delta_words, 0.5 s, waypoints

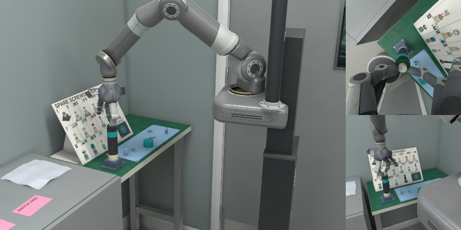R -263 699 1854, 0 100 0, -34 0 94, 24, tips 0 -25 158, 30 124 158, 0 22 160, -30 124 157. Base. Camera 899, 0 34 94, 100 0 0

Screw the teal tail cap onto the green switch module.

R right 32 down 2 away 45 ccw 25 open 24t500488501i500502499m500512500r500500500 B500500500
